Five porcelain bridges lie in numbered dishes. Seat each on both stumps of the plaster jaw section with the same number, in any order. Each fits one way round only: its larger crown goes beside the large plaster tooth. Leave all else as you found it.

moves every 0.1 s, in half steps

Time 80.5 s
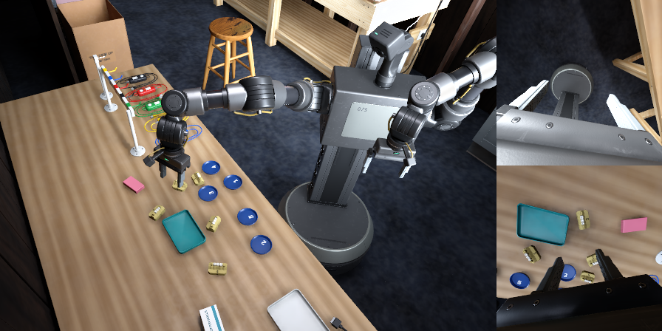C546 R449726441491599496414494551060e516651465 L623707441500600500401500513110e682613468

hold
hold
hold
hold
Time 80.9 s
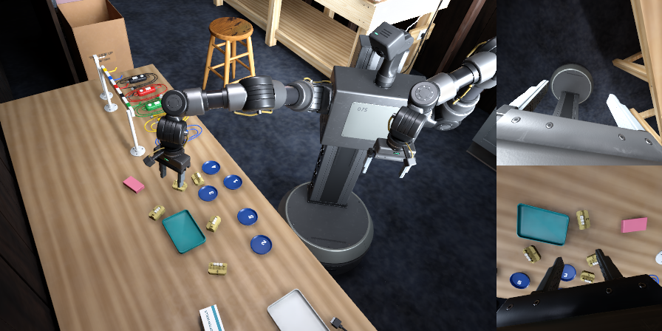C546 R449726441491599496414494551060e515652465 L623707441500600500401500513110e682613468

hold
hold
hold
hold
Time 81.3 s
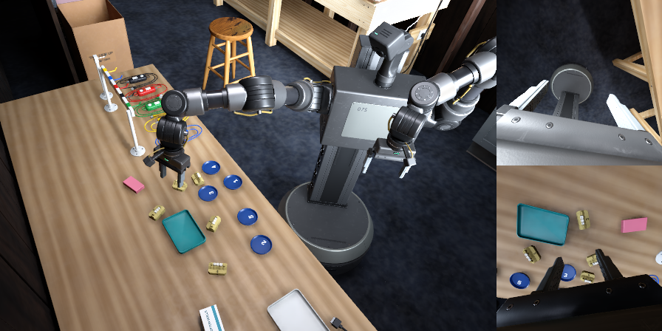C546 R449726441491599496414494551060e515652465 L623707441500600500401500513110e682613468

done
